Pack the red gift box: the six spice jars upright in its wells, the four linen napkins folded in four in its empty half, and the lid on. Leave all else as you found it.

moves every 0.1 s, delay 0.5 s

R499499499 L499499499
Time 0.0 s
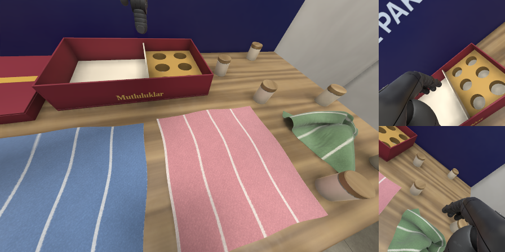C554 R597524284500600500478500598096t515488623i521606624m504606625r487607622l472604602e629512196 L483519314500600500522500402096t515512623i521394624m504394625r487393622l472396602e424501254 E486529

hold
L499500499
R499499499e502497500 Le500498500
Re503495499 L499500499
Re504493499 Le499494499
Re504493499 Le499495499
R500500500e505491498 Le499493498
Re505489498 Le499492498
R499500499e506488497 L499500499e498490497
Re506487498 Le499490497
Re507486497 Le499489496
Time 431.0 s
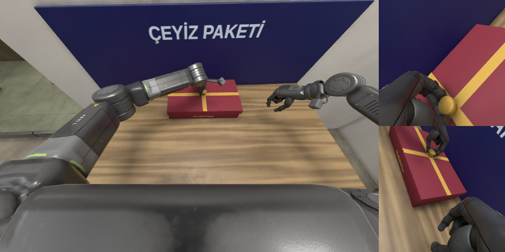C561 R598620337499600500434500575010t515529624i515565625m507544574r490541566l479539559e636563247 L518634375500600502476502403004t512464623i524437626m506454620r490457556l478458550e442581311 E500560

Lt501503500i499497500m501496501
Lt502510500i499492499m501482503r500501504l500502503
Lt503515501i499486499m501472504r500501503l500501503
Lt502517501i499479498m501469503r500502507l501502506
Lt502517501i500484500m499476502r500501504l501501503
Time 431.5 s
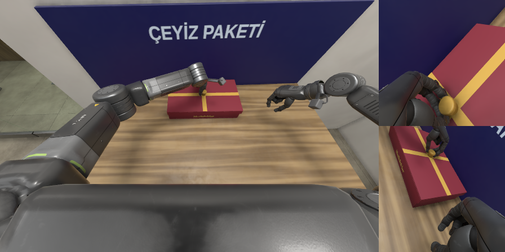C561 R598620337499600500434500575010t515529624i515565625m507544574r490541566l479539559e636563247 L518634375500600501476501403007t511466623i525435626m506453620r490457556l478458550e443581311 E500560

Lt501511501i500493501m499488502l501502503
Li500501501m499497501r500500502l501501503
Li500503500
Lm500501500r500500502
Lr500500502l500500501
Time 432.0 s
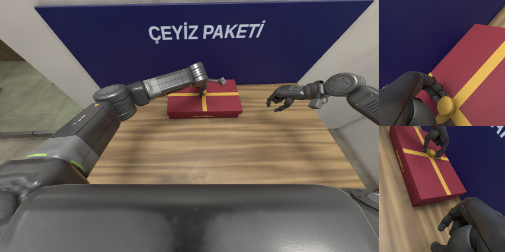C561 R598620337499600500434500575010t515529624i515565625m507544574r490541566l479539559e636563247 L519635374500600501476501403043t514481624i523420625m507426624r490459560l478460554e443581311 E500560

hold
hold
hold
hold
hold
hold
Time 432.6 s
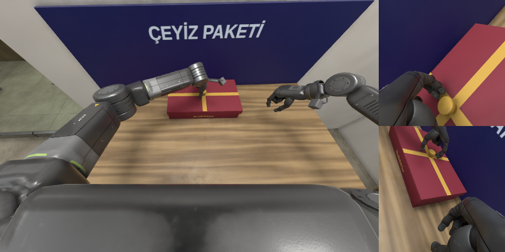C561 R597620337499600500434500575010t515529624i515565625m507544574r490541566l479539559e636563247 L518634374500600501476500403062t515492625i523415625m506415625r490459565l479461559e443581311 E500560

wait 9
R498498498t500493500i499506500 L499496499t500506500i500494500m500494500
R497496496501501500500t500488500i499512500 L499493499t500511500i500488500m500488500
R496495495500502499500t500483500i500516500 L499489499t500516499i500484500m500484500
R495494494500503499500t500482500i500517500 L499486499t500513499i500491501m500487500
R494494493500503500500t500482500i500517500 L499485498
R495494493t500482500i500518500 L498484498i500498500e498490503
R495494493500502500500t500483499i500513500 L497480497e496487504
R494494493500503500500i500510499 L495475496
R494494493500503500500 L493474492
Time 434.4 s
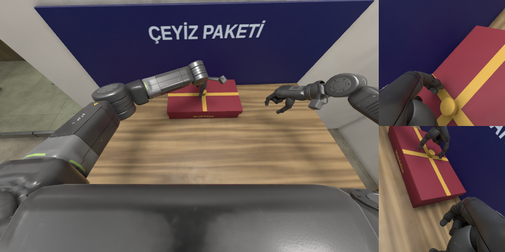C561 R597619336500600500435500576031t515515624i515579625m507544574r490541566l479539559e636562246 L518632374500600501476501403090t515506624i524399625m506401626r490459566l479461559e443580311 E500560

R495494493500503500500 L489474490
R495494493500503500500 L480479484
R495494493 L470484479500501500500
R494493494500502500500 L463490475
R494493494500503500500 L461492474499501500500
